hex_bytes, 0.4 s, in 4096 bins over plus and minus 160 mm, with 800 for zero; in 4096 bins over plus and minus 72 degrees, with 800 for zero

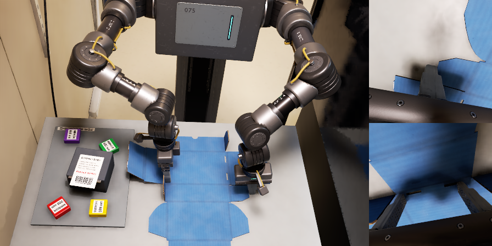R 7 1176 806, 10 99 0, 0 0 100, 95. L 281 1178 723, 15 99 0, -99 15 -1, 0. Base. Camera 1191, 4 76 65, 100 -5 0

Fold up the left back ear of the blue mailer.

8008008008008008002187FC813746800800800FF5800800800
